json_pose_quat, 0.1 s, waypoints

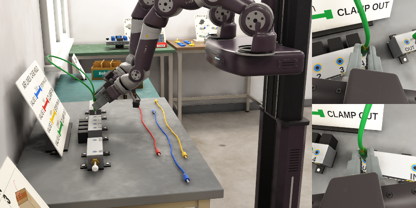R 589 -202 99, 76 25 -59, 31 -95 -1, 12. L 589 -69 100, 71 -35 -61, -44 -90 0, 12. Base. Camera 581 1440 532, -14 -95 -28, -99 15 -1
{"right": {"position": [0.589, -0.202, 0.099], "rotation": [0.074, -0.882, -0.140, -0.444], "gripper": 0.012}, "left": {"position": [0.589, -0.069, 0.100], "rotation": [0.100, 0.874, -0.202, 0.430], "gripper": 0.012}, "base": [0.000, 0.000, 0.000]}

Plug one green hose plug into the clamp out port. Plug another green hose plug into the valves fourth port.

{"right": {"position": [0.590, -0.202, 0.100], "rotation": [0.072, -0.882, -0.141, -0.444], "gripper": 0.000}, "left": {"position": [0.589, -0.069, 0.099], "gripper": 0.000}, "base": [0.001, 0.000, 0.001]}
